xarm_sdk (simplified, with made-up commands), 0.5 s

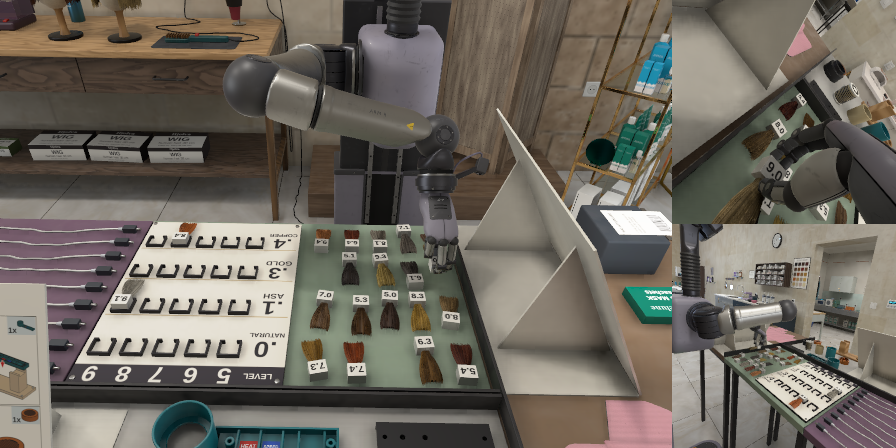R 419 49 925, -10 0 -100, 99 4 -10, 19, tips 13 24 104, 20 55 105, 5 55 105, -9 35 50. Base. Camera 1037 -125 1433, -82 0 -58, -1 100 1
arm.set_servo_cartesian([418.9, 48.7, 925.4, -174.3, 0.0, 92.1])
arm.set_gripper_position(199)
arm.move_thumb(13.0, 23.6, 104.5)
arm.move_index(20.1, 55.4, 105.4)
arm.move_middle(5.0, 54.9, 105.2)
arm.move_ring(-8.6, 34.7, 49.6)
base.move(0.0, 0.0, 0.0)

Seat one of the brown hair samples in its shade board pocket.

arm.set_servo_cartesian([461.8, -95.6, 937.2, -174.3, 0.0, 91.6])
arm.set_gripper_position(46)
arm.move_thumb(13.0, 29.1, 103.2)
arm.move_index(20.0, 53.3, 104.9)
arm.move_middle(4.8, 52.1, 104.1)
arm.move_ring(-8.6, 34.3, 50.1)
base.move(-0.2, -0.2, 0.0)
